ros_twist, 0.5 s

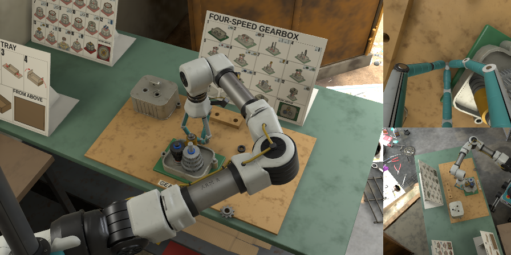R 473 -491 29, 0 -1 -100, -69 72 0, 9, tips 0 -11 199, 10 5 200, -9 6 199. Base. Camera -397 -289 1157, 63 -13 -77, -27 -96 -7

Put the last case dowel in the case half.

twist: {linear: {x: -0.001, y: 0.001, z: 0.009}, angular: {x: 0.00, y: 0.00, z: 0.00}}
gripper: {position: 0.000}
thumb: {thumb_x: 0.000, thumb_y: 0.017, thumb_z: -0.002}
index: {index_x: -0.019, index_y: -0.009, index_z: -0.004}
middle: {middle_x: 0.017, middle_y: -0.009, middle_z: -0.004}
cmd_vel: {linear: {x: 0.000, y: 0.000}, angular: {z: 0.000}}
